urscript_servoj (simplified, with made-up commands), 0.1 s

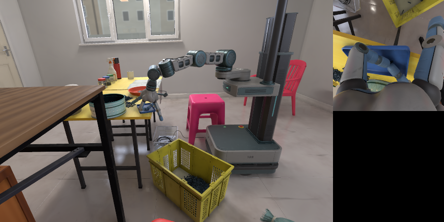R joints -26 -8 79 31 34 59 -53, 738 299 612, 25 -17 -95, 55 84 0, 0, tips 0 -9 127, 117 0 144, 0 10 127, -118 0 144. Torso joints 393. Camera 572 1282 997, 4 -93 -36, -100 -3 -3
servoj([-0.4580, -0.1479, 1.3796, 0.5339, 0.5879, 1.0333, -0.9230])
rq_move(255)
set_thumb([0.000, -0.009, 0.127])
set_index([0.117, 0.000, 0.144])
set_middle([0.000, 0.010, 0.127])
set_ring([-0.118, 0.000, 0.144])
set_torso([0.393])

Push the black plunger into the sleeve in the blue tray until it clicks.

servoj([-0.4468, -0.1647, 1.3559, 0.5627, 0.5893, 1.0293, -0.9174])
set_thumb([0.000, -0.007, 0.126])
set_index([0.110, 0.000, 0.149])
set_middle([0.000, 0.006, 0.124])
set_ring([-0.111, 0.000, 0.149])
